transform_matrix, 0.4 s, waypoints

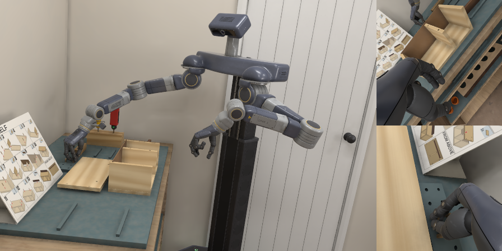R 665 -298 55, 0 0 -100, 98 18 0, 0, tips 15 38 124, 23 48 125, 7 56 125, -10 40 64, -22 39 57. L 338 211 204, 0 1 -100, -50 87 1, 34, tips 15 -22 125, 24 -71 125, 6 -71 126, -10 -40 66, -22 -39 60. Base. Camera 1301 1229 678, -63 -74 -25, -77 62 10
right matrix: -0.177 0.984 0.000 0.665 0.984 0.177 -0.003 -0.298 -0.003 -0.001 -1.000 0.055; gripper: 0.000; thumb: 0.015 0.038 0.124; index: 0.023 0.048 0.125; middle: 0.007 0.056 0.125; ring: -0.010 0.040 0.064; little: -0.022 0.039 0.057
left matrix: -0.869 -0.495 -0.001 0.338 -0.495 0.869 0.008 0.211 -0.003 0.007 -1.000 0.204; gripper: 0.034; thumb: 0.015 -0.022 0.125; index: 0.024 -0.071 0.125; middle: 0.006 -0.071 0.126; ring: -0.010 -0.040 0.066; little: -0.022 -0.039 0.060
base: 0.000 0.000 0.000

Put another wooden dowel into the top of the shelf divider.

right matrix: -0.194 0.981 0.000 0.661 0.981 0.194 -0.003 -0.294 -0.002 -0.001 -1.000 0.090; gripper: 0.001; thumb: 0.015 0.040 0.124; index: 0.024 0.052 0.125; middle: 0.007 0.054 0.124; little: -0.021 0.039 0.057
left matrix: -0.869 -0.495 0.000 0.338 -0.495 0.869 0.008 0.211 -0.004 0.007 -1.000 0.204; middle: 0.006 -0.072 0.126; ring: -0.010 -0.041 0.066; little: -0.021 -0.039 0.059
